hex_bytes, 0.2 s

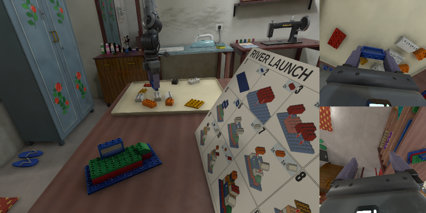R -483 139 384, 0 100 0, 94 0 35, 94. L -54 298 863, 0 100 0, 36 0 -93, 63. Base. Camera 351, -4 45 89, 100 9 0

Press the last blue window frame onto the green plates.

8008008008008008000007529266FE8047F96FF73B800800800
